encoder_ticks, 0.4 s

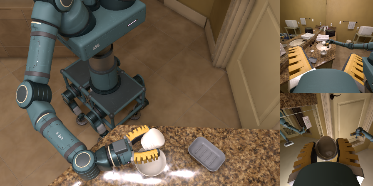R joints 67 106 104 74 144 -62 96, 656 -302 201, 46 88 13, -88 47 0, 49. L joints 21 19 3 100 65 83 51, 541 192 470, 18 -98 -7, -98 -18 -11, 87. Torso joints 216. Camera 834 -550 890, -39 42 -82, 72 70 2
2814,3258,3236,2885,3681,1343,3143,49,2286,2267,2086,3181,2791,2996,2632,87,216

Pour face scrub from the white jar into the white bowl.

2784,3084,3290,2963,3720,1421,3331,40,2287,2270,2086,3177,2791,2997,2633,87,216
